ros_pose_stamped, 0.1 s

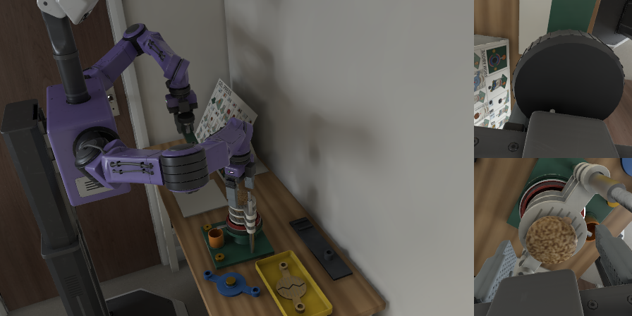R 442 -226 187, 0 1 -100, -77 -64 0, 94. L 356 59 301, 0 0 -100, -100 4 0, 31. Base. Camera 94 -1236 974, 27 81 -52, 93 -36 -6
right_pose: {position: {x: 0.4424, y: -0.2263, z: 0.1873}, orientation: {x: -0.906, y: 0.423, z: 0.002, w: 0.002}}
right_gripper: {position: 0.0938}
left_pose: {position: {x: 0.3564, y: 0.0588, z: 0.3008}, orientation: {x: -0.692, y: 0.722, z: 0.000, w: 0.001}}
left_gripper: {position: 0.0314}
base: {forward: 0.0000, left: 0.0000, turn_left: 0.000}

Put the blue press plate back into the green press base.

right_pose: {position: {x: 0.4426, y: -0.2264, z: 0.2522}, orientation: {x: -0.906, y: 0.423, z: 0.002, w: 0.002}}
left_pose: {position: {x: 0.3558, y: 0.0588, z: 0.3022}, orientation: {x: -0.692, y: 0.722, z: -0.002, w: 0.000}}
left_gripper: {position: 0.0227}
